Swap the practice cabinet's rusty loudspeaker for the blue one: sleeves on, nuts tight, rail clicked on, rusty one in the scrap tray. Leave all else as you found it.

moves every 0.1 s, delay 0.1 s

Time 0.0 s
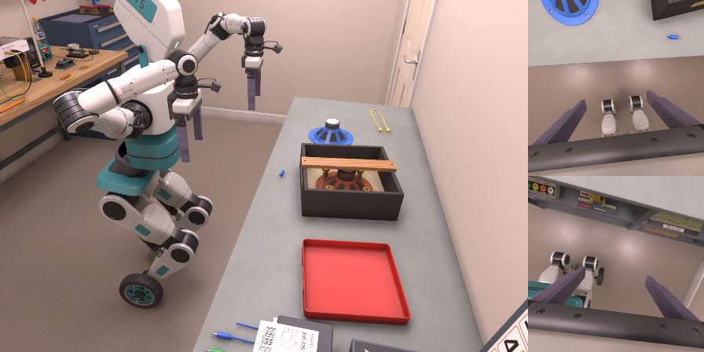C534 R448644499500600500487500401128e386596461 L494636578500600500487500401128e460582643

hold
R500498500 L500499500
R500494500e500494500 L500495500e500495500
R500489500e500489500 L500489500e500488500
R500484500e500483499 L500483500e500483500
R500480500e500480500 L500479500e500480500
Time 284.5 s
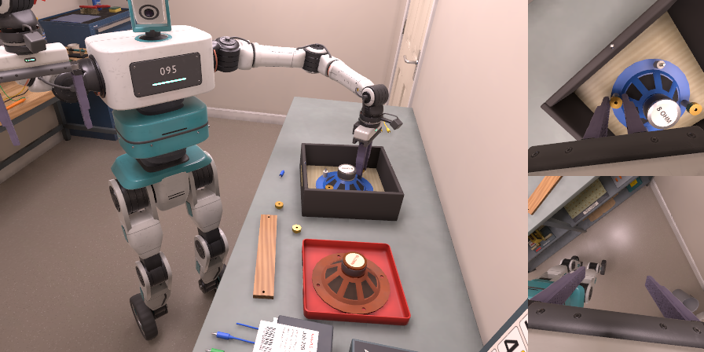C534 R391592423500600500418500442128e322545443 L585669510500600500459500409035e546593574

L500500500500442500500
L500500500500441500500
L500501500500441500500
L500500500500440500500
L500500500499440500500
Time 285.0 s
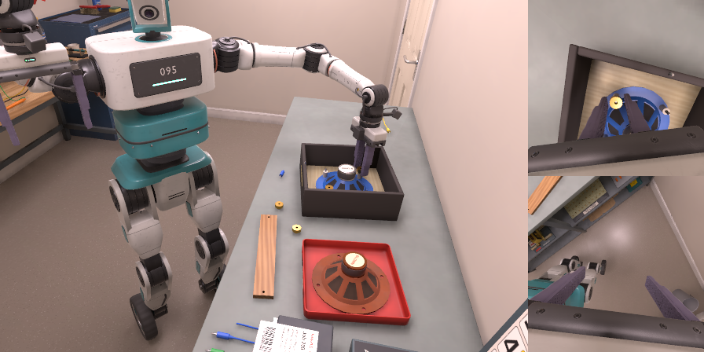C534 R391592423500600500418500442128e322545443 L585669510500600501563501422035e546593574

L500500500499441500500
L500500500500441500500
L500500499500440500500
L500500499500440500500
L500500500500441500500e500496501
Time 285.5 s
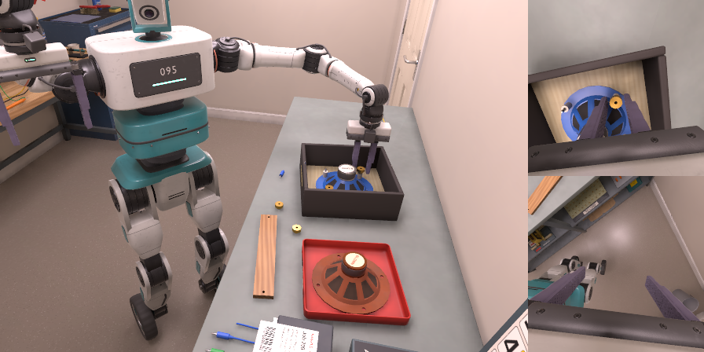C534 R391592423500600500418500442128e322545443 L585669510500600500597500523035e546594574

L500500501500441500500
L500499500500440500500
L500500500500440500500
L500500500500441500500
L500500500500441500500
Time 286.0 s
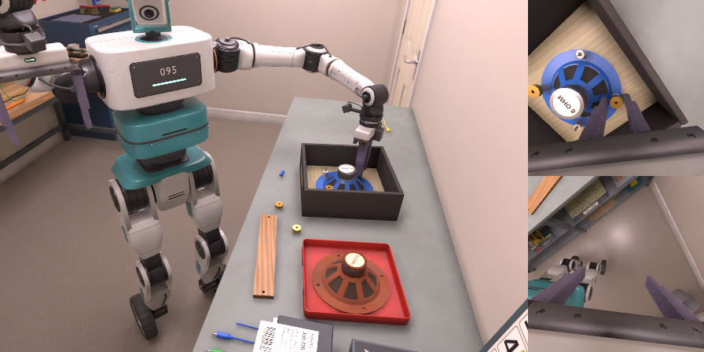C534 R391592423500600500418500442128e322546443 L585669510500600500533500594035e546593574

L500500500500440500500
L500500500500440500500
L500500500500441500500
L500500500500441500500
L500500500500441500500e500498500
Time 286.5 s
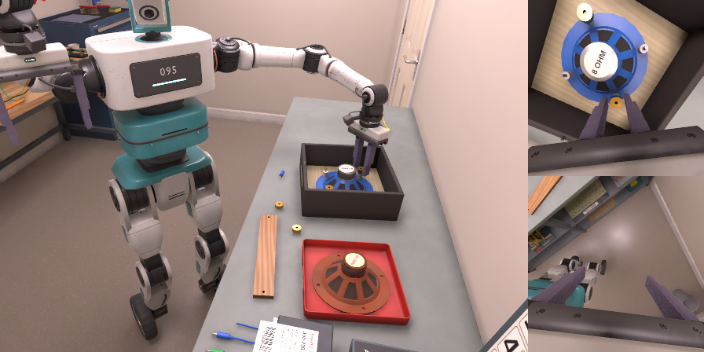C534 R391592423500600500418500442128e322545443 L585669510500600500430500571035e546594574

L500500500500448500500
L500500500500457500479
L500501500500472500500
L500500500500486500500
hold
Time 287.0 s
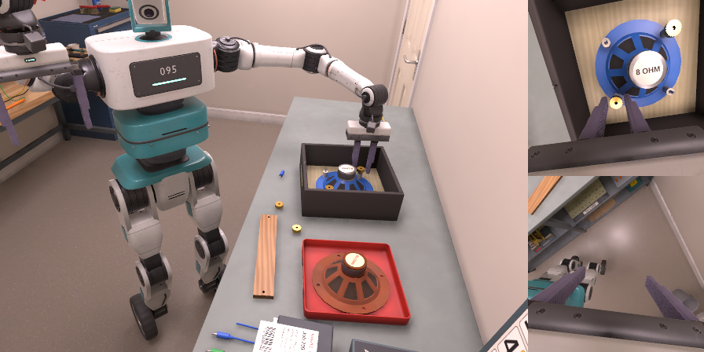C534 R391592423500600500418500442128e322545443 L585669510500600500400500500035e546594574

hold
hold
hold
hold
L500500500500511500500
L500500500500525500500
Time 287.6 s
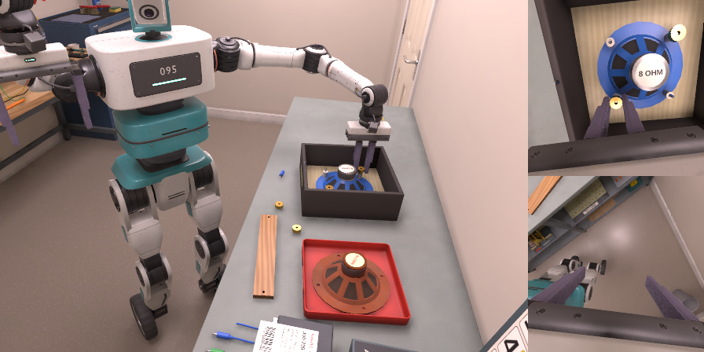C534 R391592423500600500418500442128e322545443 L585669510500600500400500506025e546594574

L500500500500541500500
L500500500500553500500
L500500500500558500500
L500500500500559500500
L500500500500560500500e501496499
